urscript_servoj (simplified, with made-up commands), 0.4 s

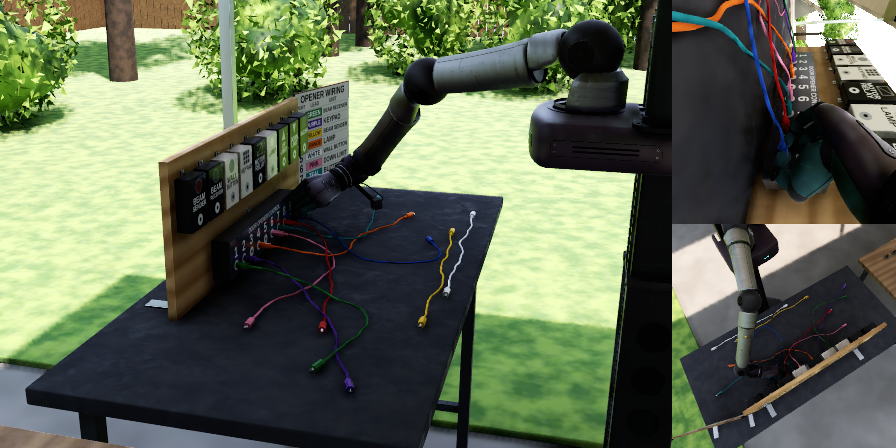R joints 19 104 -38 37 -61 -83 -5, 701 -167 44, 77 16 -62, -4 98 21, 2, tips 20 34 106, 19 57 107, 7 45 62, -11 43 56, -22 42 50. Torso joints 905. Base. Camera 82 1642 645, 26 -92 -31, -96 -27 0
servoj([0.3390, 1.8091, -0.6646, 0.6469, -1.0570, -1.4419, -0.0947])
rq_move(250)
set_thumb([0.020, 0.034, 0.106])
set_index([0.019, 0.057, 0.107])
set_middle([0.007, 0.045, 0.062])
set_ring([-0.011, 0.043, 0.056])
set_little([-0.022, 0.042, 0.050])
set_torso([0.905])
set_base([0.000, 0.000, 0.0000])

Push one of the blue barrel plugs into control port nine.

servoj([0.3344, 1.8027, -0.6631, 0.6639, -1.0536, -1.4473, -0.1065])
rq_move(243)
set_thumb([0.020, 0.032, 0.106])
set_index([0.018, 0.059, 0.107])
set_ring([-0.011, 0.044, 0.055])
set_little([-0.021, 0.041, 0.051])
set_base([0.000, 0.000, 0.0002])
